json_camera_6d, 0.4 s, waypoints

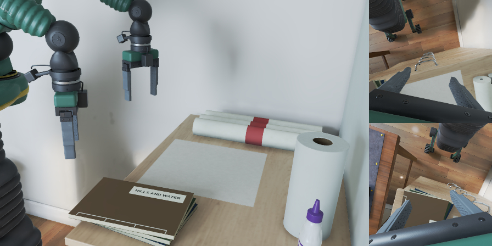R -278 53 895, -3 93 37, -20 -37 91, 92. L -143 -96 1192, -3 93 37, 74 -23 64, 92. Base. Camera 1392, 3 -93 -37
{"right": {"position": [-0.278, 0.053, 0.895], "rotation": [-0.979, 0.042, -0.198, -0.200, -0.366, 0.909], "gripper": 0.092}, "left": {"position": [-0.143, -0.096, 1.192], "rotation": [-0.677, -0.293, 0.675, 0.735, -0.226, 0.639], "gripper": 0.092}, "base": [0.000, 0.000, 0.000]}

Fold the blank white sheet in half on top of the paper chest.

{"right": {"position": [-0.241, 0.101, 0.859], "rotation": [-0.794, 0.203, -0.574, -0.608, -0.310, 0.731], "gripper": 0.092}, "left": {"position": [-0.131, -0.026, 1.133], "rotation": [-0.285, -0.358, 0.889, 0.958, -0.074, 0.278], "gripper": 0.092}, "base": [0.000, 0.000, 0.000]}
